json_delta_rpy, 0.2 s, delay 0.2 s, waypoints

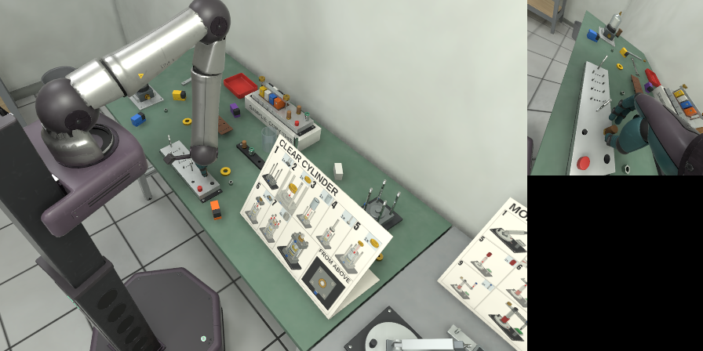R 379 2 53, 5 3 -100, 65 76 5, 24, tips 15 27 125, 24 66 125, 6 66 125, -10 40 66, -21 39 60. Base. Camera -189 -688 1009, 52 40 -75, 61 -79 0

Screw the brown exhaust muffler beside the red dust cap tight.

{"arm": {"position": {"x": -0.9, "y": -3.6, "z": -0.9}, "rotation": {"roll": -0.3, "pitch": 1.0, "yaw": 21.0}, "grip": 0.24, "thumb": {"thumb_x": -0.2, "thumb_y": 0.3, "thumb_z": -0.1}, "index": {"index_x": 0.0, "index_y": -0.1, "index_z": 0.0}, "middle": {"middle_x": 0.0, "middle_y": 0.3, "middle_z": 0.1}, "ring": {"ring_x": -0.1, "ring_y": 0.0, "ring_z": 0.1}, "little": {"little_x": 0.2, "little_y": -0.1, "little_z": 0.0}}}
